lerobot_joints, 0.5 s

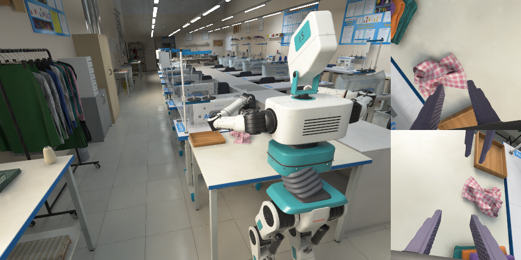R joints 90 62 -85 103 -75 60 -58, 525 -189 232, 29 53 -79, 94 -1 34, 55. L joints 71 21 -64 89 -124 87 -63, 592 48 175, 40 -17 -90, -76 49 -43, 45. Torso joints 356. Base. Camera -775 651 743, 91 -16 -37, -19 -98 -5
{"right_j1.pos": 89.6, "right_j2.pos": 62.4, "right_j3.pos": -84.5, "right_j4.pos": 103.3, "right_j5.pos": -74.7, "right_j6.pos": 60.3, "right_j7.pos": -57.6, "right_grip.pos": 43, "left_j1.pos": 71.4, "left_j2.pos": 20.9, "left_j3.pos": -64.5, "left_j4.pos": 88.8, "left_j5.pos": -124.2, "left_j6.pos": 86.7, "left_j7.pos": -63.1, "left_grip.pos": 35, "t1.pos": 356.0, "forward.pos": 0.0, "left.pos": 0.0, "turn_left.pos": 0.0}

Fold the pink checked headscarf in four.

{"right_j1.pos": 86.0, "right_j2.pos": 66.7, "right_j3.pos": -82.1, "right_j4.pos": 102.3, "right_j5.pos": -64.7, "right_j6.pos": 59.7, "right_j7.pos": -64.4, "right_grip.pos": 40, "left_j1.pos": 73.5, "left_j2.pos": 18.3, "left_j3.pos": -71.0, "left_j4.pos": 81.0, "left_j5.pos": -126.3, "left_j6.pos": 83.8, "left_j7.pos": -79.6, "left_grip.pos": 31, "t1.pos": 356.0, "forward.pos": -0.1, "left.pos": 0.0, "turn_left.pos": 0.0}
